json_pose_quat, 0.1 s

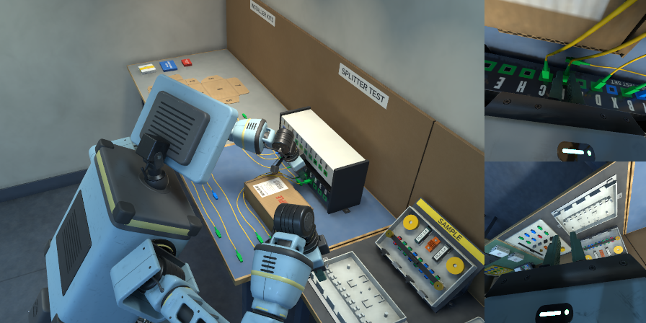R 448 -417 272, 37 -10 -92, 29 96 1, 19. L 739 160 61, 45 0 -89, 0 100 0, 11. Base. Camera -5 -982 1149, 31 73 -61, 92 -39 0
{"right": {"position": [0.448, -0.417, 0.272], "rotation": [0.195, 0.146, 0.970, -0.023], "gripper": 0.019}, "left": {"position": [0.739, 0.160, 0.061], "rotation": [0.230, 0.002, 0.973, 0.001], "gripper": 0.011}, "base": [0.000, 0.000, 0.000]}

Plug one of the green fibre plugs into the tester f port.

{"right": {"position": [0.449, -0.417, 0.271]}, "left": {"position": [0.746, 0.161, 0.060], "rotation": [0.236, -0.003, 0.972, 0.001], "gripper": 0.000}}
